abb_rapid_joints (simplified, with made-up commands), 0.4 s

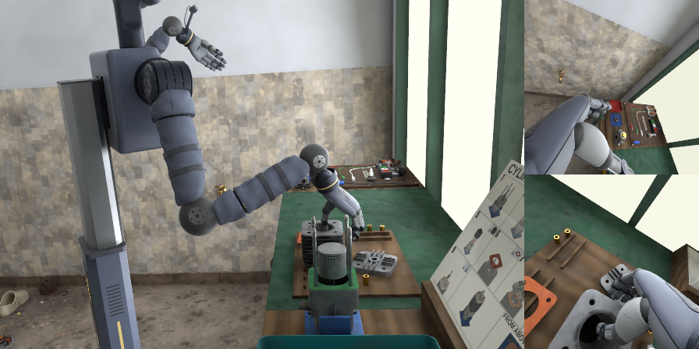R joints -3 20 24 110 23 -89 23, 424 -418 105, -10 28 -96, 82 -53 -24, 50, tips 15 14 125, 21 79 125, 4 79 125, -13 80 122, -28 82 109. L joints 41 80 1 125 73 -91 122, 479 371 555, 64 -54 -54, -44 -84 32, 96, tips 15 12 123, 21 -106 124, 4 -106 125, -13 -107 122, -28 -104 102. Torso joints 862. Base. Camera -273 -1347 576, 45 86 -26, 88 -48 -7
T_ROB_R: MoveAbsJ [-3.4,20.3,23.8,110.1,22.6,-88.8,22.6], v10, fine, tool0;
T_ROB_R: g_MoveTo 50.2;
T_ROB_R: Set_thumb [15.0,14.0,124.6];
T_ROB_R: Set_index [20.9,79.4,125.5];
T_ROB_R: Set_middle [4.1,79.0,125.5];
T_ROB_R: Set_ring [-12.6,80.2,121.6];
T_ROB_R: Set_little [-27.5,81.7,109.1];
T_ROB_L: MoveAbsJ [41.5,79.7,1.2,125.5,73.4,-91.2,122.4], v10, fine, tool0;
T_ROB_L: g_MoveTo 96.0;
T_ROB_L: Set_thumb [15.0,12.0,123.1];
T_ROB_L: Set_index [21.1,-105.6,124.2];
T_ROB_L: Set_middle [3.9,-106.2,125.3];
T_ROB_L: Set_ring [-12.6,-106.9,121.5];
T_ROB_L: Set_little [-28.2,-104.4,102.2];
Set_torso [862.3];
Set_base [0.0,0.0,0.0];

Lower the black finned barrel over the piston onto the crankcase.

T_ROB_R: MoveAbsJ [-3.4,20.4,23.8,110.2,22.6,-88.8,22.6], v10, fine, tool0;
T_ROB_R: g_MoveTo 37.5;
T_ROB_R: Set_thumb [15.1,20.6,124.6];
T_ROB_R: Set_index [20.9,72.0,125.5];
T_ROB_R: Set_middle [4.2,71.6,125.5];
T_ROB_R: Set_ring [-12.6,72.8,121.6];
T_ROB_R: Set_little [-27.6,74.1,109.1];
